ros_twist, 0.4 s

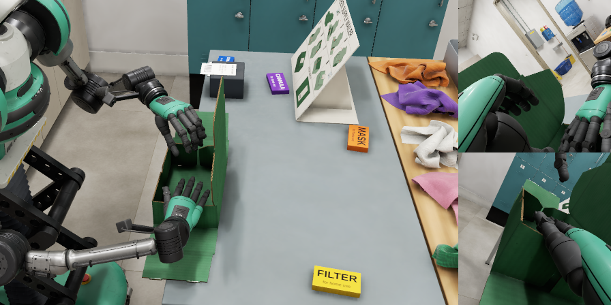R 457 -112 809, -9 47 -88, 15 88 46, 29, tips 56 103 75, 27 142 100, 5 154 102, -18 145 97, -40 124 83. L 464 -38 971, 42 -45 -79, -55 56 -62, 60, tips 15 -9 124, 21 -85 125, 4 -85 126, -13 -85 122, -27 -87 109. Base. Camera 638 -1042 1719, -5 80 -60, 100 8 2

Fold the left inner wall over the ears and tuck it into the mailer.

right_twist: {linear: {x: 0.000, y: 0.000, z: 0.000}, angular: {x: 0.00, y: 0.00, z: 0.00}}
right_gripper: {position: 0.032}
right_thumb: {thumb_x: 0.001, thumb_y: -0.002, thumb_z: -0.001}
right_index: {index_x: 0.000, index_y: 0.000, index_z: 0.000}
right_middle: {middle_x: 0.000, middle_y: 0.000, middle_z: 0.000}
right_ring: {ring_x: 0.000, ring_y: 0.000, ring_z: 0.000}
right_little: {little_x: 0.000, little_y: 0.000, little_z: 0.000}
left_twist: {linear: {x: 0.126, y: 0.024, z: 0.008}, angular: {x: -0.07, y: -0.03, z: 0.12}}
left_gripper: {position: 0.061}
left_thumb: {thumb_x: 0.000, thumb_y: 0.000, thumb_z: 0.000}
left_index: {index_x: 0.000, index_y: 0.000, index_z: 0.000}
left_middle: {middle_x: 0.000, middle_y: 0.000, middle_z: 0.000}
left_ring: {ring_x: 0.000, ring_y: 0.000, ring_z: 0.000}
left_little: {little_x: 0.000, little_y: 0.000, little_z: 0.000}
cmd_vel: {linear: {x: 0.000, y: 0.000}, angular: {z: 0.000}}
